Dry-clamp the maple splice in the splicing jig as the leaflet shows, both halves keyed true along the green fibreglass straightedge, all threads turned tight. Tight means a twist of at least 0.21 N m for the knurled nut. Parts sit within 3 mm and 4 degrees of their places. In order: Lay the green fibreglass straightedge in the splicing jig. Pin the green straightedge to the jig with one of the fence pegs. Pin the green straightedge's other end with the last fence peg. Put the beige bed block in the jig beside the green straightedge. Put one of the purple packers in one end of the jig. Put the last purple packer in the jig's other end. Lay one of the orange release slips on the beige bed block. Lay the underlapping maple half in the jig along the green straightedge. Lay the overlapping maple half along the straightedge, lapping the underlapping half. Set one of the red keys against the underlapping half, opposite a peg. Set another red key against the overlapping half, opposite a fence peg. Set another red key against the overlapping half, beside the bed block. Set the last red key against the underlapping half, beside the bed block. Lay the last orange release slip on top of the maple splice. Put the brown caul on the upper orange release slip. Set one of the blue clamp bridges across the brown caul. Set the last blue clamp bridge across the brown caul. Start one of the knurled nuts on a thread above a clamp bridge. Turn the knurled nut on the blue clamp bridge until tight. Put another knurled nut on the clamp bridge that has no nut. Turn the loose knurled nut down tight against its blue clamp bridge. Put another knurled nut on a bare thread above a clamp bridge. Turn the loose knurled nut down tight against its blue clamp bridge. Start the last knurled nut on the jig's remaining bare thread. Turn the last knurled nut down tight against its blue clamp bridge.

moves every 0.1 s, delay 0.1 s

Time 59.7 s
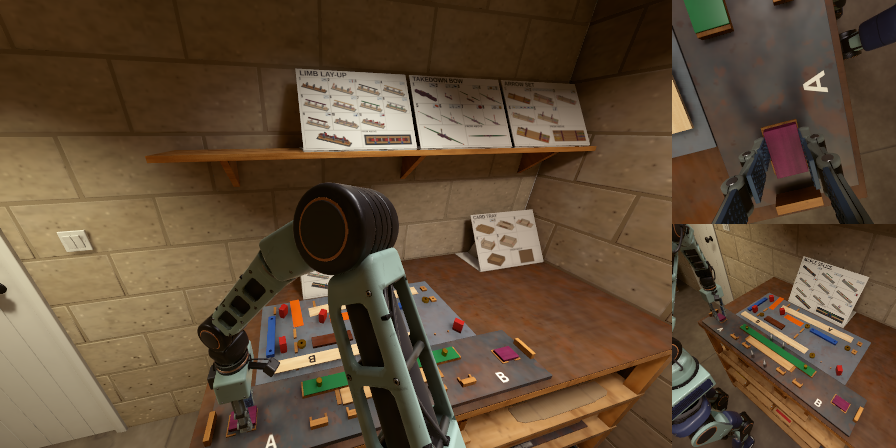C523 R445656332500600500523500403037e503524307

R494505503492500493500
R495507504494500494500
R498506501
R499504500501500501500
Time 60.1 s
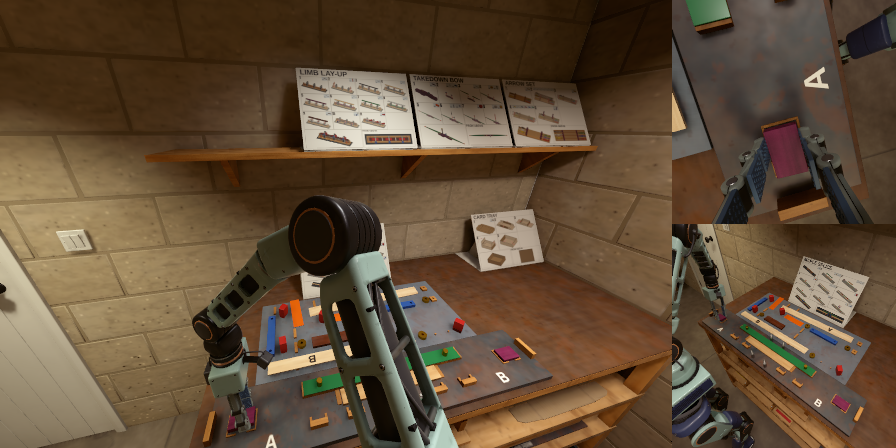C523 R444658332507599492522490403037e500530313

R498502501502500503500
R500503500504500505500
R501504499507500507500
hold
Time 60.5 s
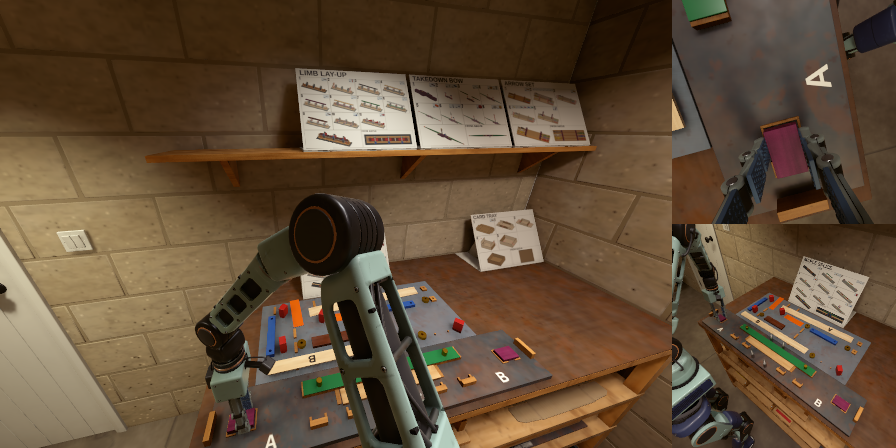C523 R443660333501600497522497403037e500529313

R500501500501500501500
hold
hold
R500501501500500500517
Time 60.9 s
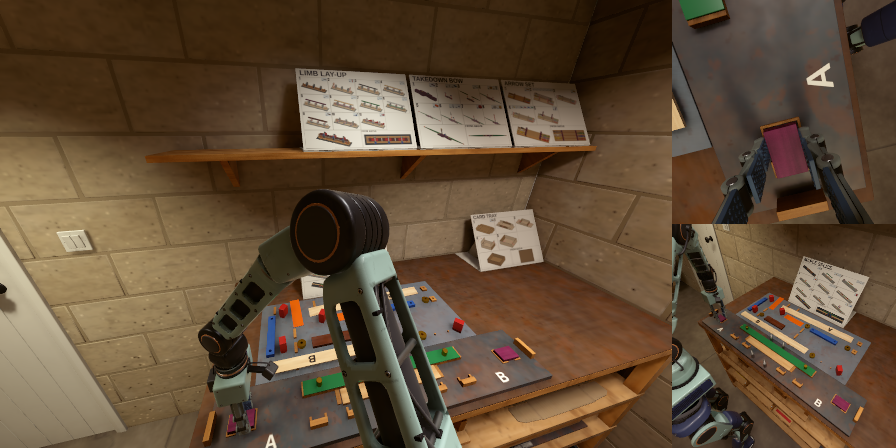C523 R443660332499600499522500403037e501527311

hold
R500500500
hold
R500494501501501500500
